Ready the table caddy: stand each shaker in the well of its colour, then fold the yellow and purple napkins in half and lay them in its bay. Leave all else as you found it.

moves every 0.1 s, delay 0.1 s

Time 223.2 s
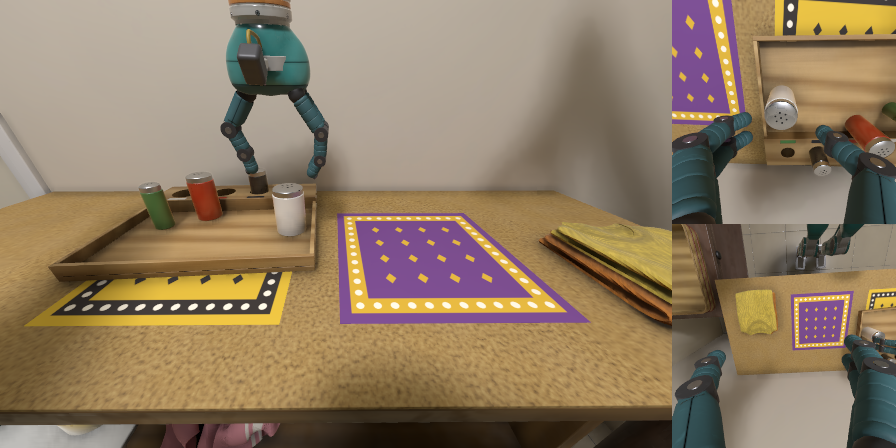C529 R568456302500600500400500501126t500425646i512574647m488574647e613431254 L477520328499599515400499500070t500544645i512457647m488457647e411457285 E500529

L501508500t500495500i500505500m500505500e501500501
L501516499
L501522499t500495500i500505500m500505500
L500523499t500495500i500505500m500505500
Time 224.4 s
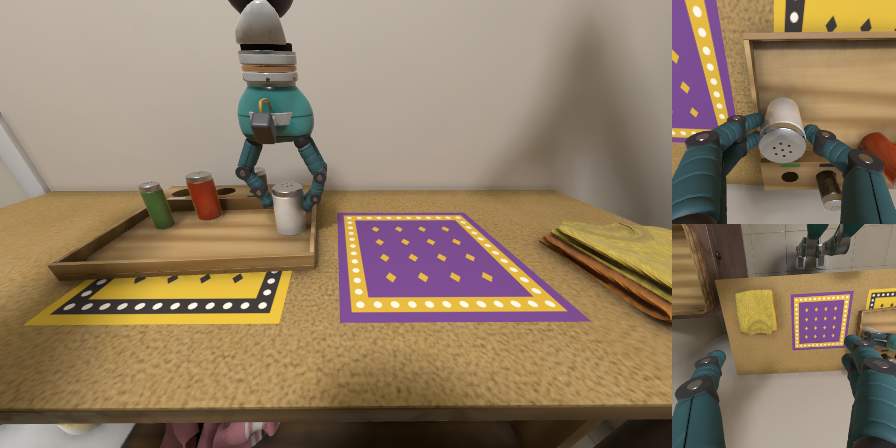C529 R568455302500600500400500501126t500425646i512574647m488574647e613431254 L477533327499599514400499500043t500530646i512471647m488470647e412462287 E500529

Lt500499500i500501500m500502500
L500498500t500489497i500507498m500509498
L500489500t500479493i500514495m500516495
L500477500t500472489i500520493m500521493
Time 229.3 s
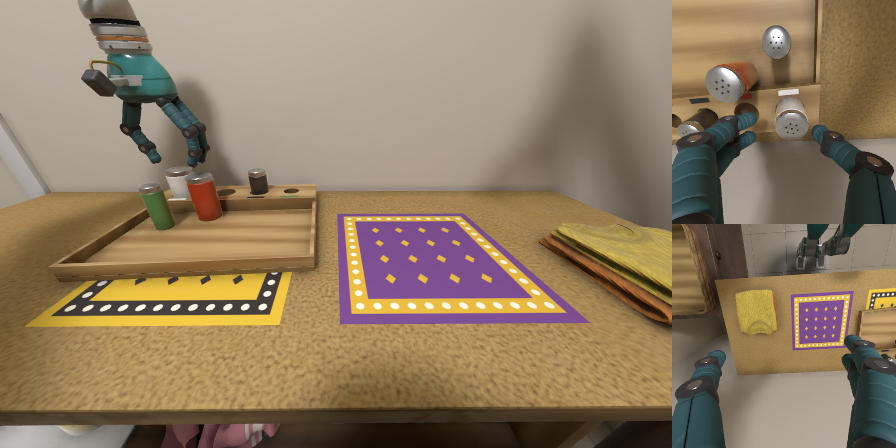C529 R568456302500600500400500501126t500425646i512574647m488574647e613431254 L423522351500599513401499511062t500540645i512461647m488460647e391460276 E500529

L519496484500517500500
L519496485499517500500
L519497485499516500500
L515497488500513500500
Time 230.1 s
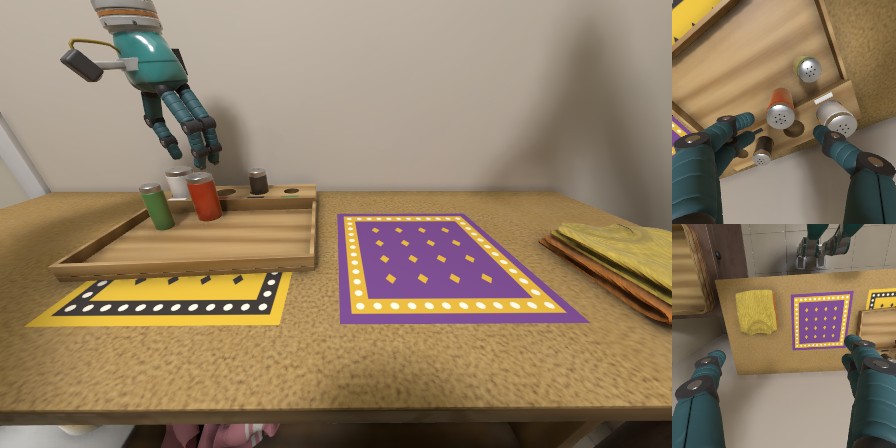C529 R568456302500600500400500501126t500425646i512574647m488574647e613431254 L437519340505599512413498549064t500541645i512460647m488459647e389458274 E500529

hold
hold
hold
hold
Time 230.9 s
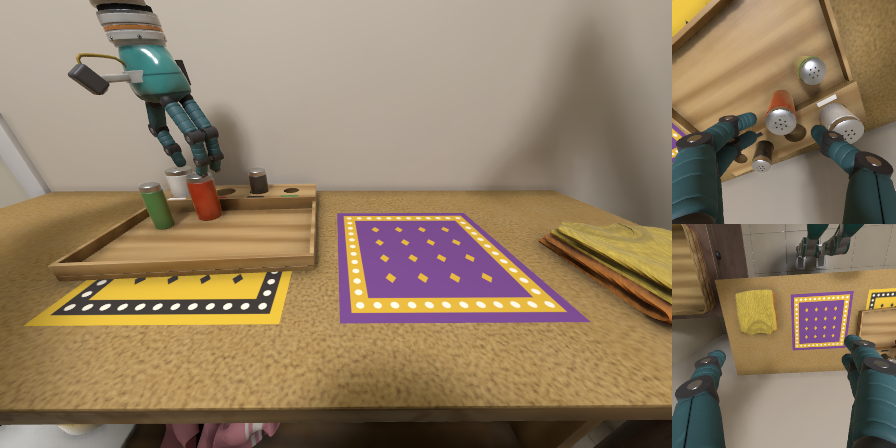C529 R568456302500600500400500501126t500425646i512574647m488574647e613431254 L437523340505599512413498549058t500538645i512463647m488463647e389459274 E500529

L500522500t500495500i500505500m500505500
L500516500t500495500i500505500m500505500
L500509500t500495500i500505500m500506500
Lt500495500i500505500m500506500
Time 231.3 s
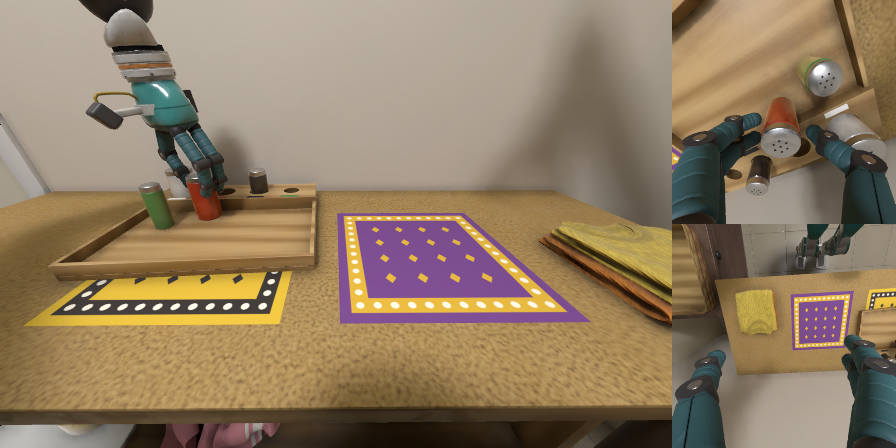C529 R568456302500600500400500501126t500425646i512574647m488574647e613431254 L437532340505599512413498549047t500533645i512468647m488468647e389463274 E500529

L500500500t500495500i500505500m500506500
Lt500495500i500505500m500506500
Lt500495500i500505500m500506500
Lt500495500i500505500m500502500
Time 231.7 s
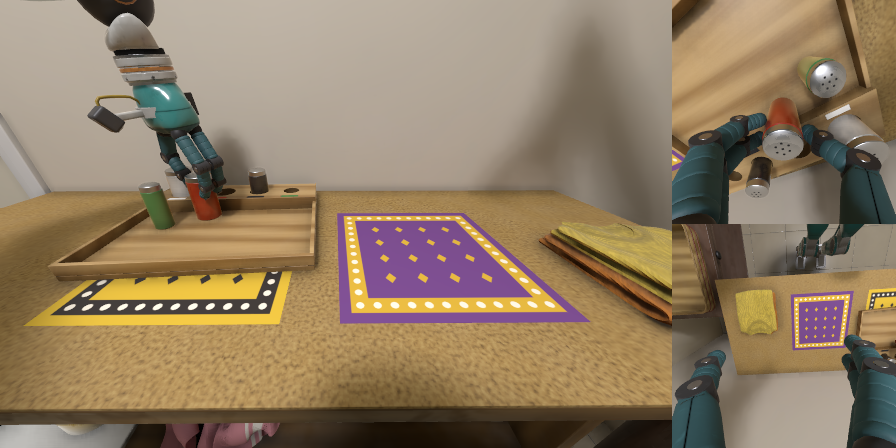C529 R568456302500600500400500501126t500425646i512574647m488574647e613431254 L437532340505599512413498549036t500527645i512474647m488474647e389463275 E500529

Lt500499500i500501500
L500499500t500490497i500507498m500509497
L500492500t500480493i500515495m500517495
L500482501t500474489i500520493m500522492
L501473508500503499500
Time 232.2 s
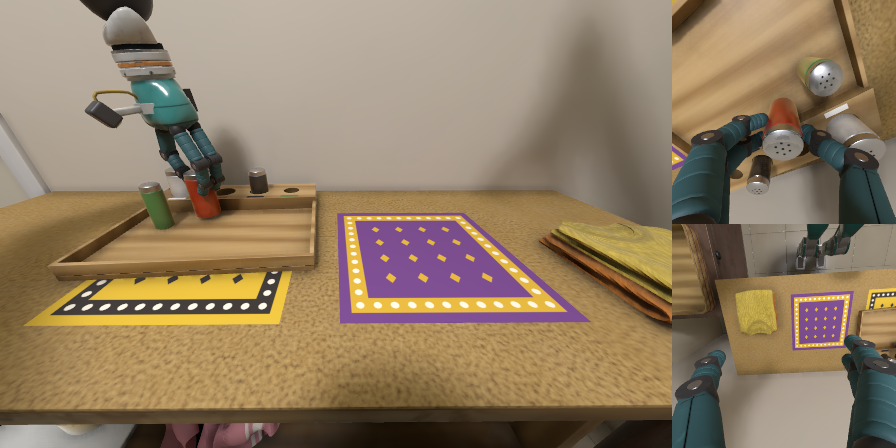C529 R568456302500600500400500501126t500425646i512574647m488574647e613431254 L437530340505599512413498549033t500525645i512476646m488475647e389463274 E500529

L501471515500505499500t500474489i500520493
L502483525500508500500t500475490m500522493
L502497532500510500500e526501517
L502504529500509500500
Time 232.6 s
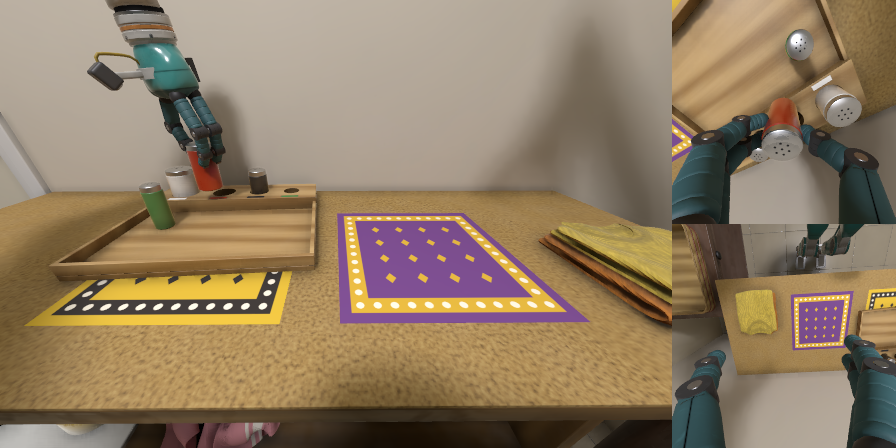C528 R568456302500600500400500501126t500425646i512574647m488574647e613431254 L438521348507599511418499557032t500525645i512476646m488475647e393460277 E500529

L501502521501507500500
L501501510
hold
L500500500
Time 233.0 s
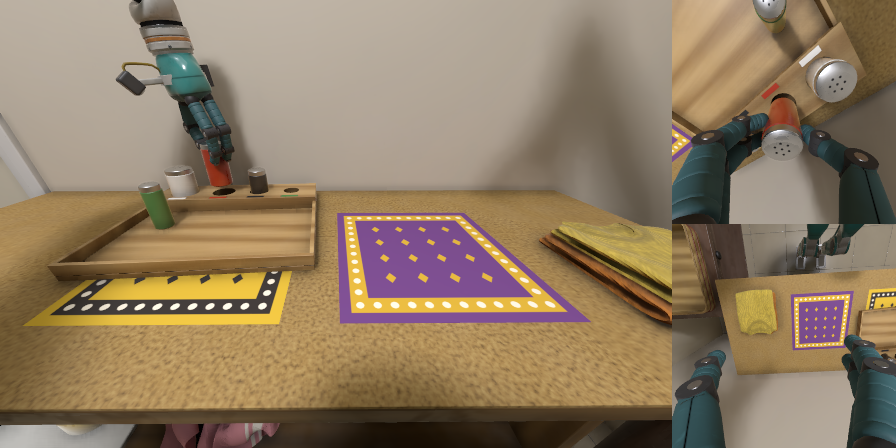C529 R568456302500600500400500501126t500425646i512574647m488574647e613431254 L438522355508599511423499564032t500525645i512476646m488475647e401461282 E500529

hold
hold
hold
L500505500
L500511501499500500500
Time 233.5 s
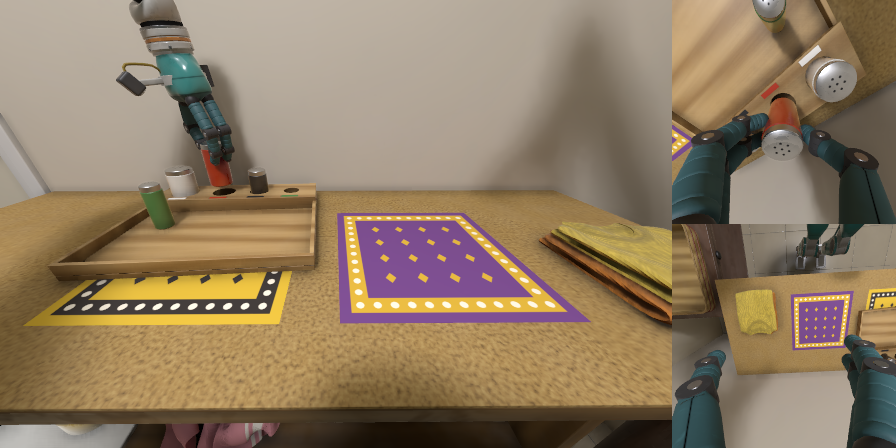C529 R568456302500600500400500501126t500425646i512574647m488574647e613431254 L438522355508599511423499564032t500525645i512476646m488475647e401462282 E500529

L500514501
L500512501
L501512500
L501512500
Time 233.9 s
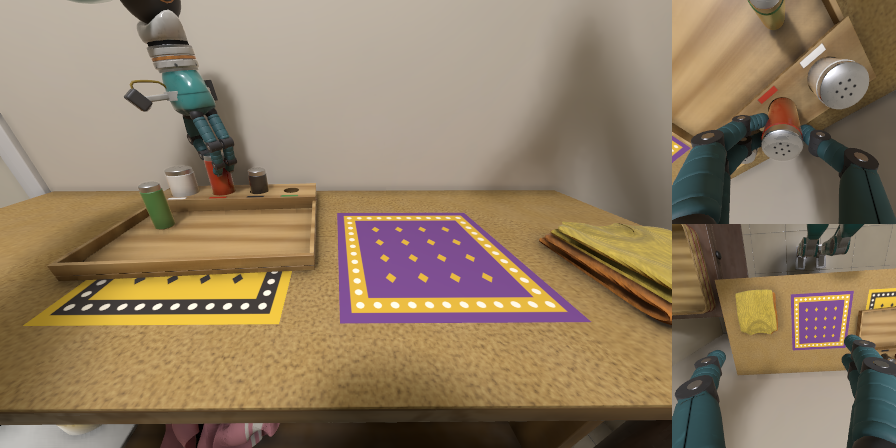C529 R568456302500600500400500501126t500425646i512574647m488574647e613431254 L438528356508599510423500564032t500525645i512476646m488475647e402464282 E500529

L500512500
L500510501
L500506500
hold
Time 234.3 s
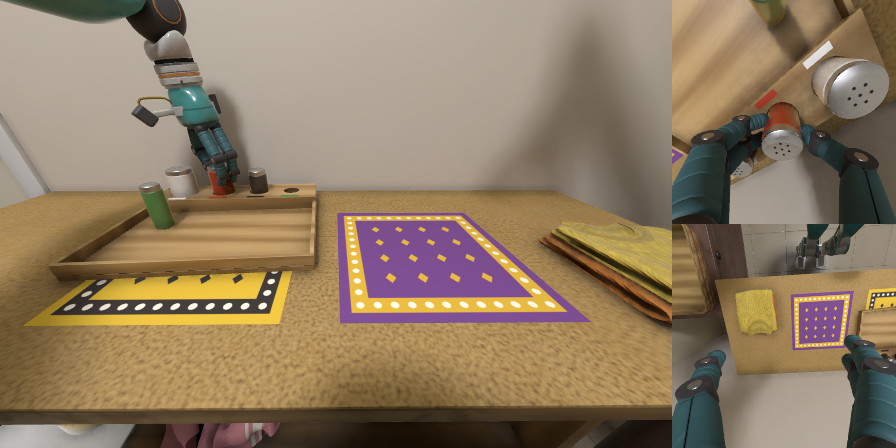C529 R568456302500600500400500501126t500425646i512574647m488574647e613431254 L438533356508599510423500564032t500525645i512476646m488475647e403467283 E500529

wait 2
L499503500t500487496i500510497m500511497
Lt500501500i500501500m500501500
Lt500502500i500499500m500499500
L499500500t500503500i500497500m500497500
L500491500t500503500i500496500m500496500
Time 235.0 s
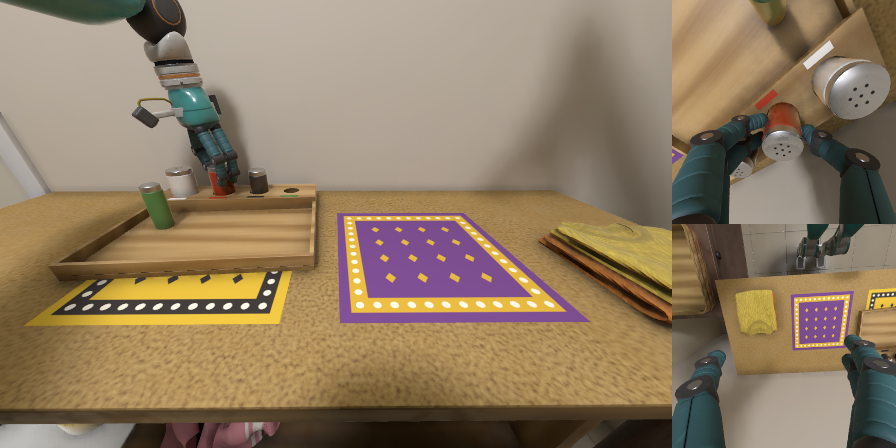C528 R568456302500600500400500501126t500425646i512574647m488574647e613431254 L438533356508599510423500564035t500527645i512475646m488474647e402467283 E500529

L499479499t500507500i500492500m500492500
L495473492500499500500t500507500i500493500m500492500
L490473483500497500500m500494500e480481489
L483482473500494500500i500497500
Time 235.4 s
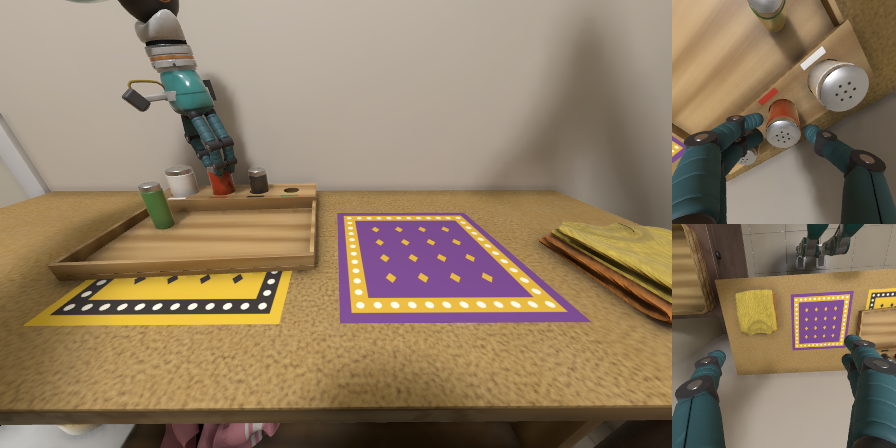C529 R568456302500600500400500501126t500425646i512574647m488574647e613431254 L437526354508599510423499563047t500533645i512468646m488468647e400464281 E500529

L477493464500492500500
L474499460500492500500
L476498462500493500500
L482499471500494500500
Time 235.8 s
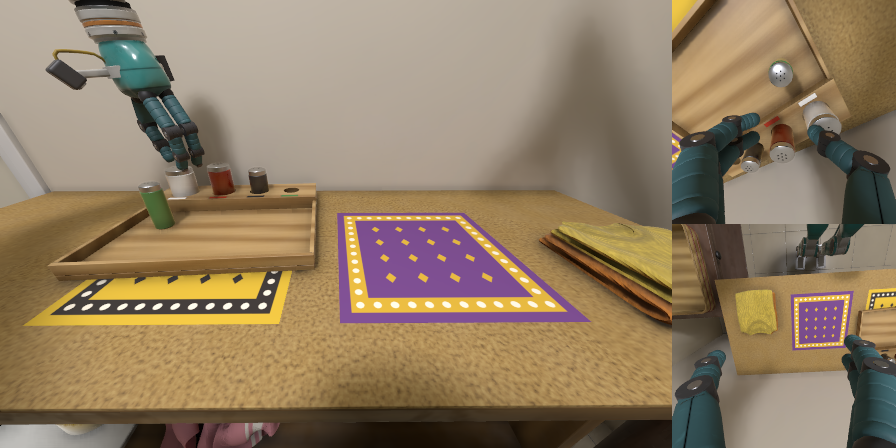C529 R568456302500600500400500501126t500425646i512574647m488574647e613431254 L428521340506599512416499555052t500535645i512466646m488465647e385458271 E500529

L488499480499496500500
L494500490499498500500
hold
hold
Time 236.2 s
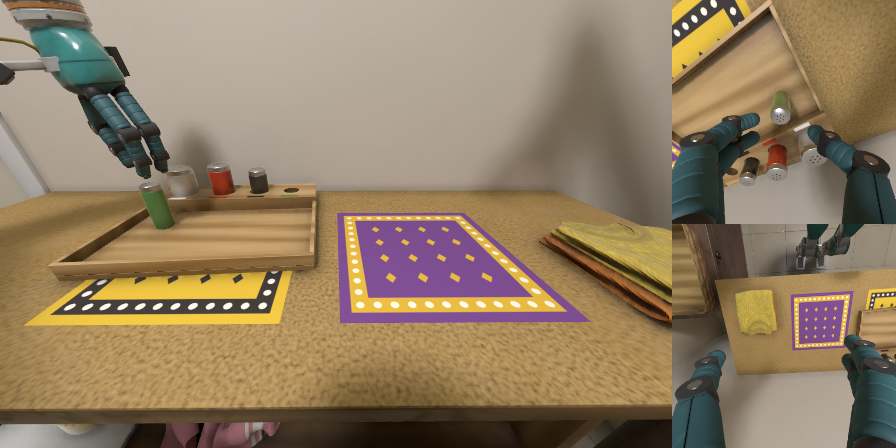C528 R568456302500600500400500501126t500425646i512574647m488574647e613431254 L423520331505599512413498549052t500535645i512466646m488465647e377457263 E500529

hold
hold
L500508500t500495500i500505500m500505499
L500516500
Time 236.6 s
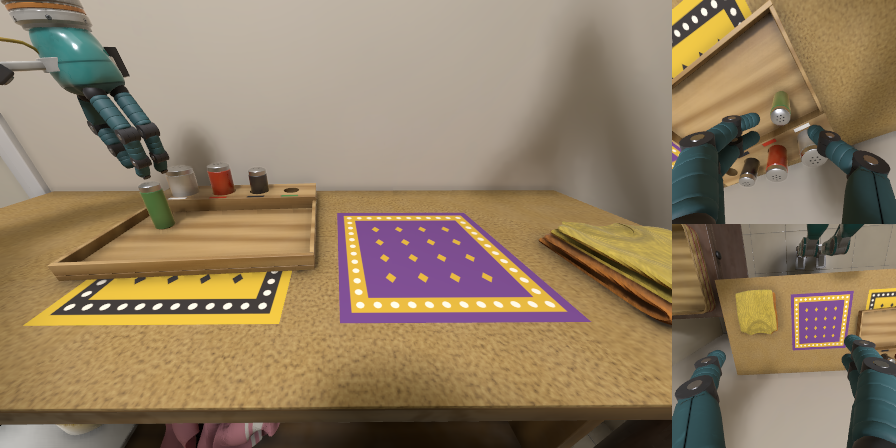C529 R568456302500600500400500501126t500425646i512574647m488574647e613431254 L423520331505599512413499549052t500535645i512466646m488465647e377457263 E500529

L500523499m500505500e501506502
L500524499t500496500i500505500m500505500
L501521499t500496500i500505500
L500518499499500500500t500496500i500505500m500505500
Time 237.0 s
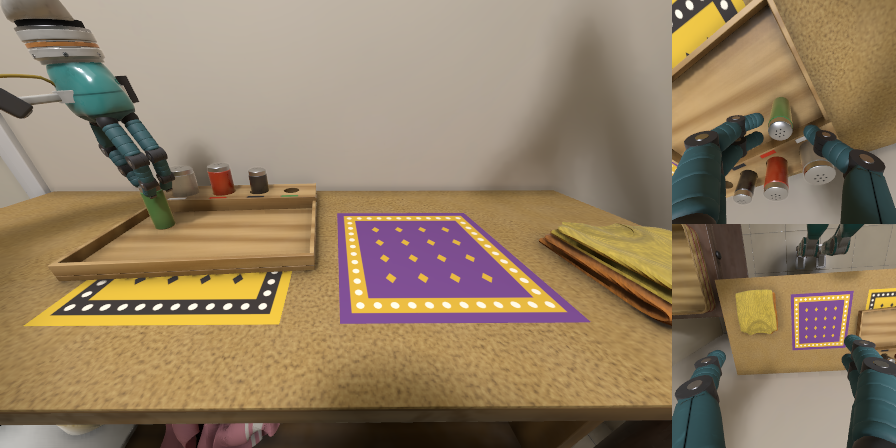C529 R568456302500600500400500501126t500425646i512574647m488574647e613431254 L423529331505599512413499549043t500530645i512471646m488470646e377460263 E500529

L500510500t500496500i500505500m500505500
Lt500496500i500505500
Lt500496500i500505500m500505500
Lt500496500i500505500m500505500
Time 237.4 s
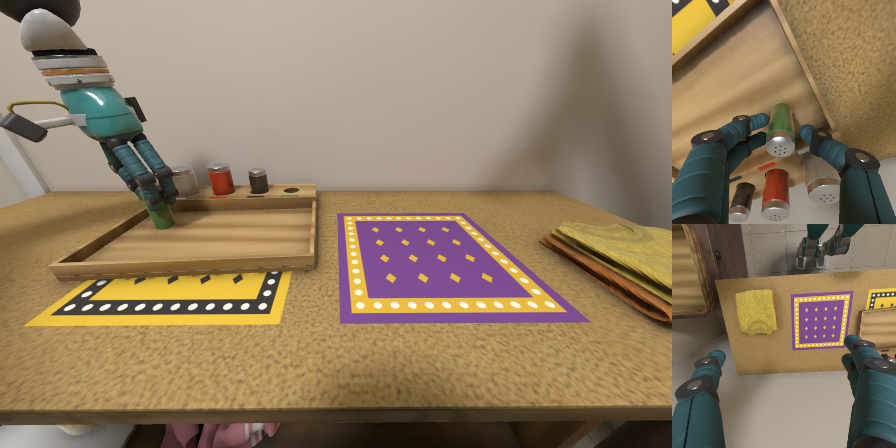C529 R568456302500600500400500501126t500425646i512574647m488574647e613431254 L423534331505599511413499549032t500525645i512476646m488476646e378462264 E500529

Lt500496500i500505500
Lt500496500i500505500m500505500
Lt500496500i500505500m500505500
L500498500t500501500i500501500m500500501
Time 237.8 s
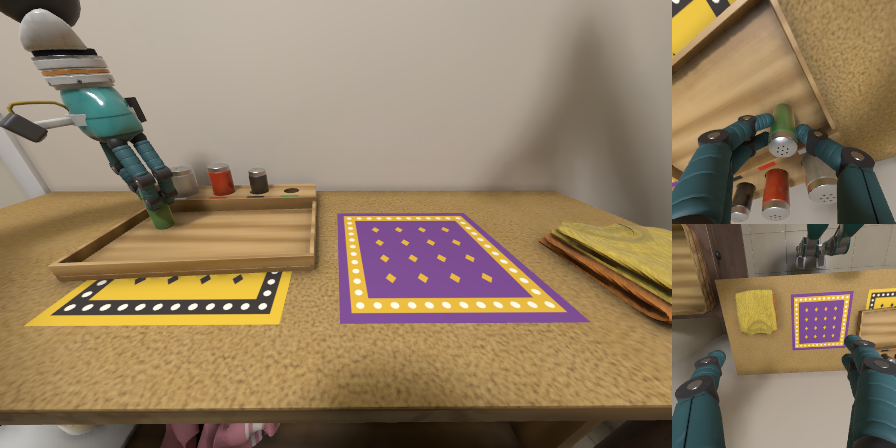C529 R568456302500600500400500501126t500425646i512574647m488574647e613431254 L423534330505599511413499549023t500521645i512481647m488480647e378462264 E500529

L500490500t500491497i500507498m500506498
L502480500t500481492i500514494m500513494
L510472502500501500500t500474488i500519492m500519492
L521470505500502500500t500476489
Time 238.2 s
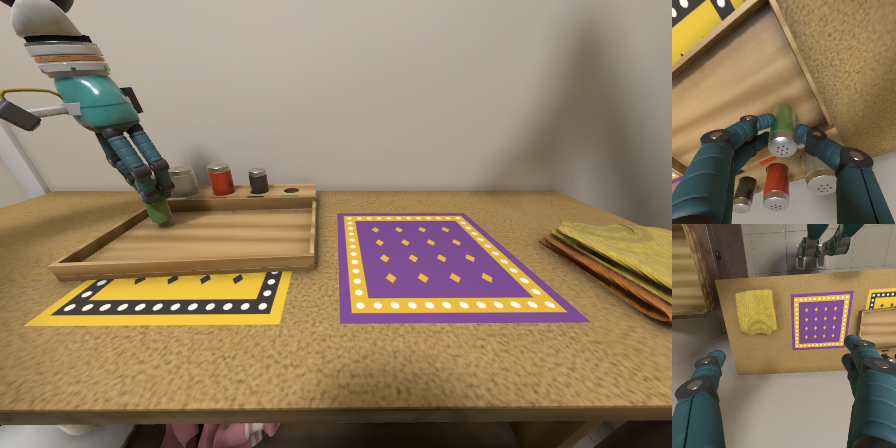C529 R568456302500600500400500501126t500425646i512574647m488574647e613431254 L423530330505599511413499549020t500520645i512483647m488482646e377460264 E500529

L534480509500503500500t500476489i500519492m500519493
L543493512500504500500e526498524
L545500514500505500500e531500526
L544501516500504500500
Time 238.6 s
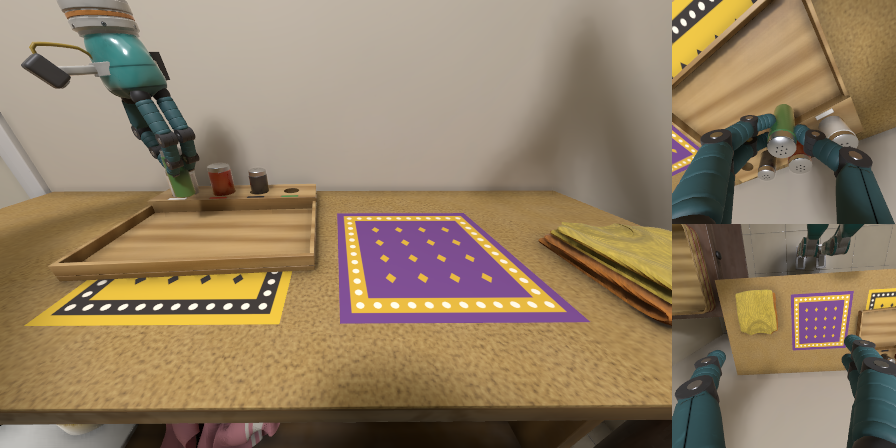C528 R568456302500600500400500501126t500425646i512574647m488574647e613431254 L436521334506599511415499553019t500519645i512483646m488482646e385458271 E500529

L541500519500504500500
L538502521500504500500
L534503524501504500500
L531503527501503500500
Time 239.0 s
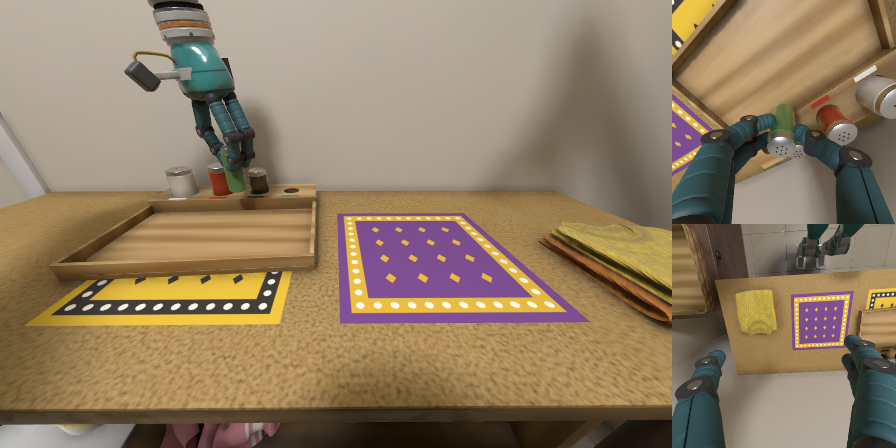C528 R568456302500600500400500501126t500425646i512574647m488574647e613431254 L454522342506599510419499558019t500519645i512483646m488482646e400460281 E500529

L529503527500503500500
L528503527500504500500
L523502522501503500500
L516501516
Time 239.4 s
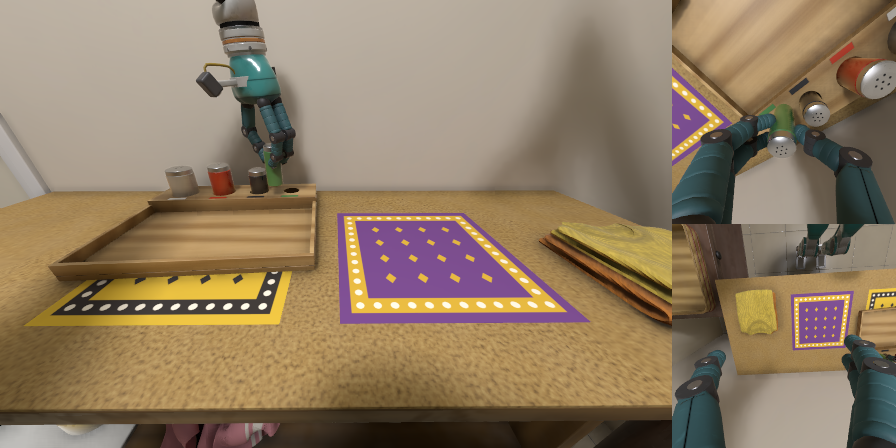C529 R568456302500600500400500501126t500425646i512574647m488574647e613431254 L467523354507599509422500563019t500519645i512483646m488482646e419463288 E500529

L507501508501501500500
hold
hold
L500500500
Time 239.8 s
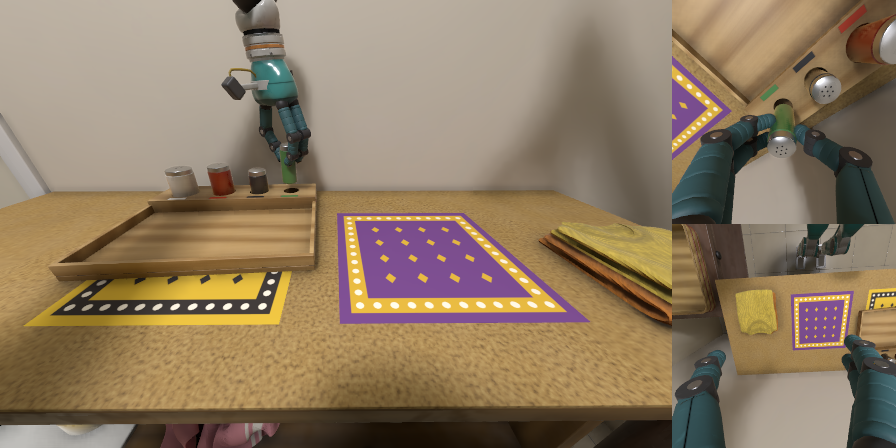C529 R568456302500600500400500501126t500425646i512574647m488574647e613431254 L472524358507599510423499564019t500519645i512483646m488482646e427464290 E500529

hold
hold
hold
L500505501499500499500
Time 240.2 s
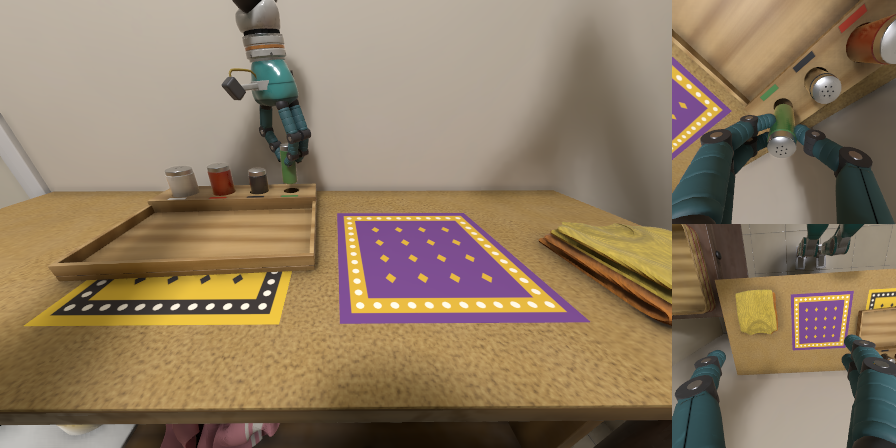C529 R568456302500600500400500501126t500425646i512574647m488574647e613431254 L472524358507599510423499564019t500519645i512483646m488482646e427464290 E500529

L501510501498500499500
L501513500
L501513500
L500513500
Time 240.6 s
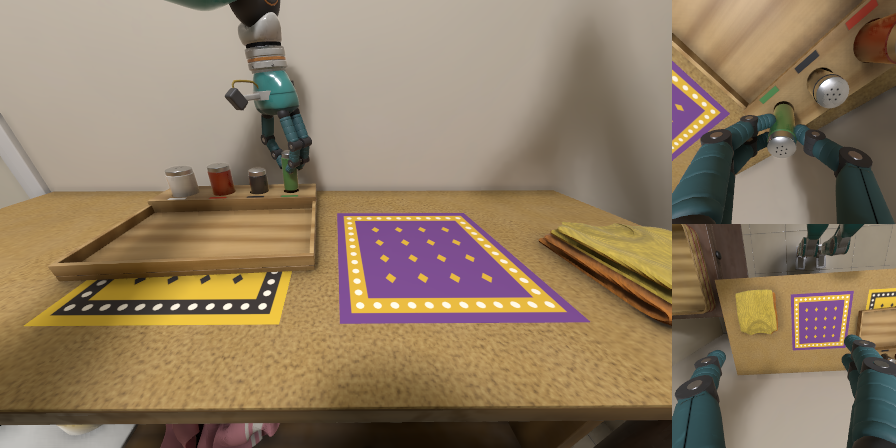C529 R568456302500600500400500501126t500425646i512574647m488574647e613431254 L472528358508599508423501564019t500519645i512483646m488482646e428466290 E500529

L500512500
L500511500
L500510500e502502500
L500506500e502500500
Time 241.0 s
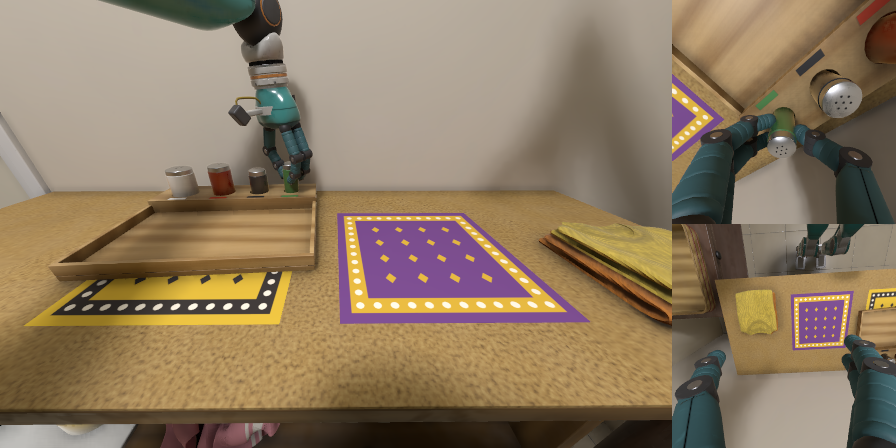C529 R568456302500600500400500501126t500425646i512574647m488574647e613431254 L472533358508599508423501564019t500519645i512483646m488482646e429469290 E500529

Le501499500
hold
hold
R500501500t500504500i500496500m500496500 L500501500t500482493i500515495m500515495
Rt500512500i500488500m500488500 L500502500t500494498i500505498m500505498
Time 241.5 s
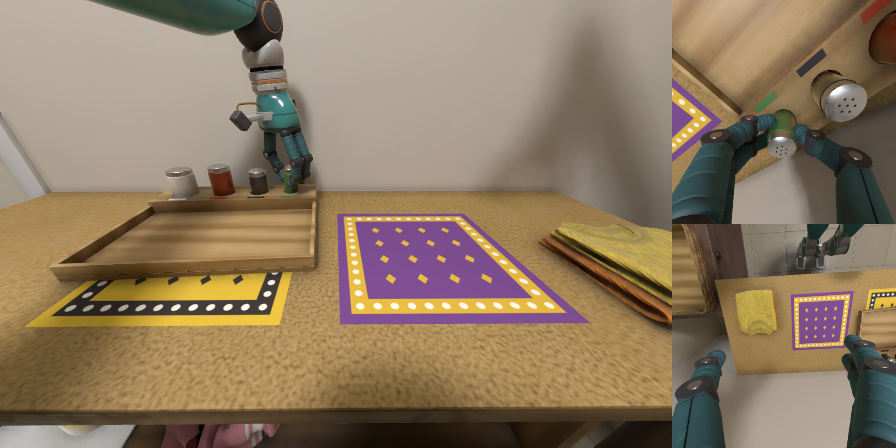C529 R568456302500600500400500501126t500425646i512574647m488574647e613431254 L472535358508599508423501564019t500519645i512483646m488482646e429469290 E500529

R500501500 L500501500t500501500i500499500m500499500
Rt500510499i500489499m500489499 L500498500t500502500i500498500m500498500
Rt500507499i500490499m500490499 L500489500t500503500i500497500m500497500
Rt500506500i500489500m500489500 L502478500t500504500i500496500m500496500
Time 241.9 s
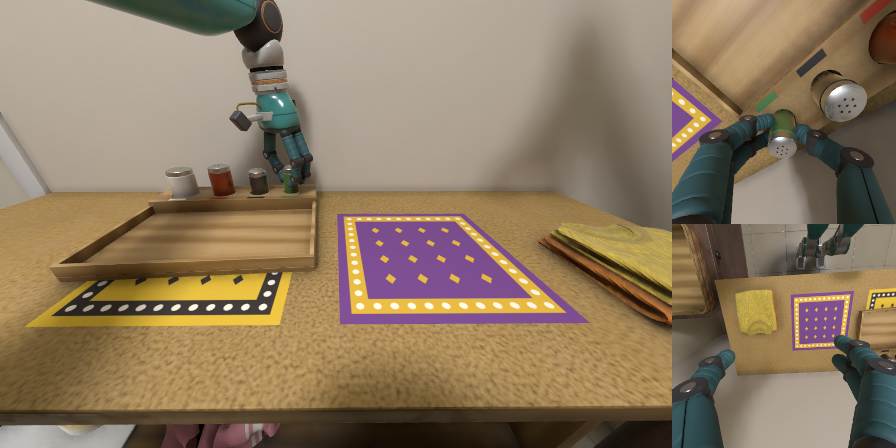C528 R568457302500600500400500501107t500437646i512561647m488561647e613431254 L472534358508599508423501564023t500521645i512482646m488480646e429469290 E500529

Rt500506500i500488500m500488500 L508471499502503501500t500513500i500486500m500488500
Rt500506500i500487500m500487500 L515472497504508502500t500516500i500483500m500484500
Rt500507500i500488500m500488500 L522481495507511503500t500512500m500487500
Rt500508500i500489500m500489500 L527489495508513504500
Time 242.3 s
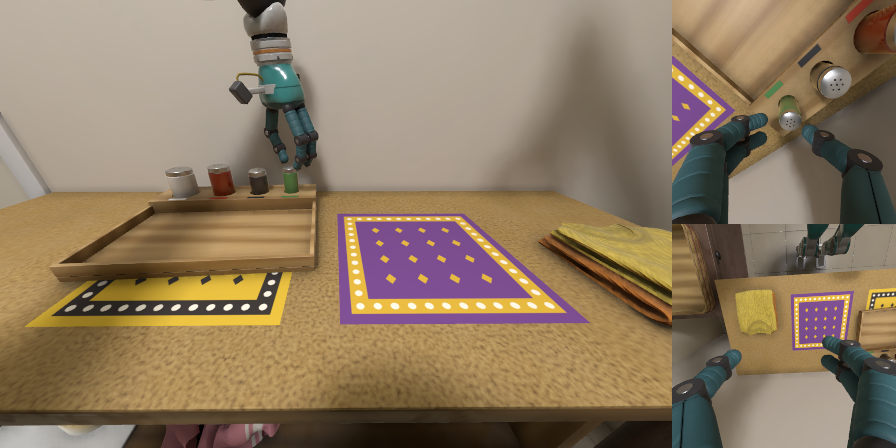C528 R568456302500600500400500501086t500444646i512548647m488548647e613431253 L475524358507599511427498568044t500532645i512471647m488471647e429464290 E500529

Rt500509500i500495500m500495500 L530493495509515505500
Rt500509500i500496500m500496500 L530493495509515504500e509490501
Rt500509500e500497499 L530494494509515504500
Rt500499500i500498500m500498500 L529495494509515504500
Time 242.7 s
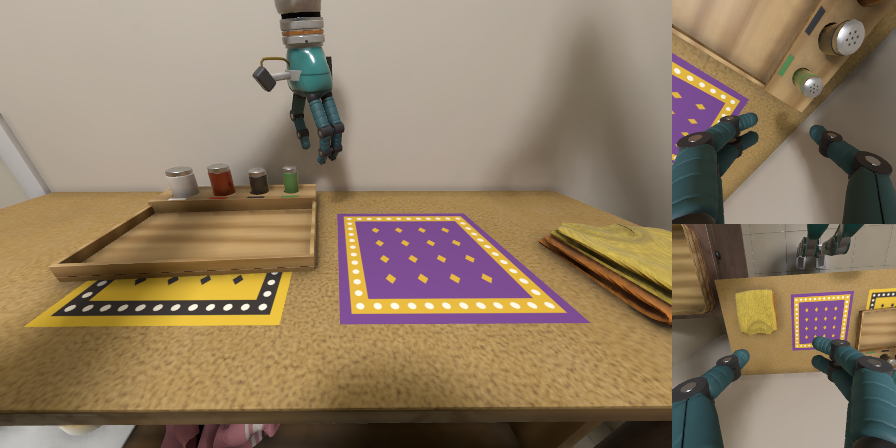C529 R568456302500600500400500501068t500454646i512539647m488539647e613431254 L488519356505597523444484581057t500537645i512463646m488464646e432460290 E500529

Rt500508499i500491499m500491499 L529495495509515504500
Rt500501500i500499500m500499500 L529498495509515504500
Rt500511499i500494499m500494499 L529500495509514504500
Rt500502500i500504500m500504500 L529502495509514504500
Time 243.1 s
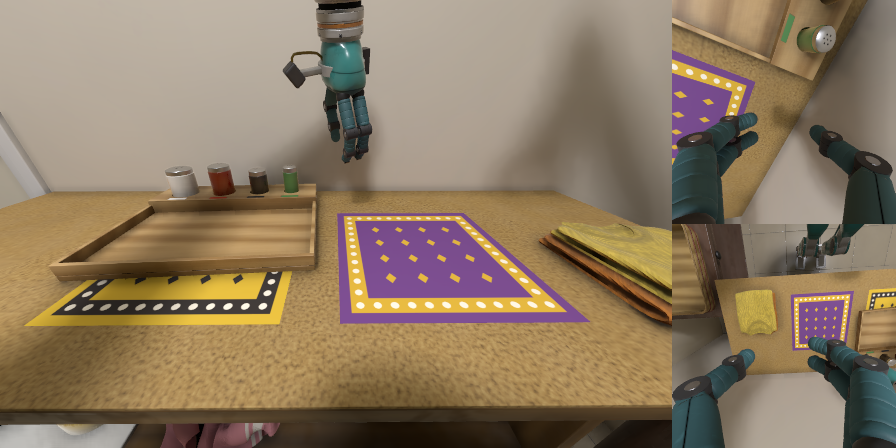C529 R568456302500600500400500501056t500460645i512533646m488533646e613430253 L500517354505594534464469588057t500537645i512463646m488463646e437458290 E500529

L529505495509515504500
Ri500504501m500504501 L529507495509515504500
L529509495509515504500
L530510494509515504500
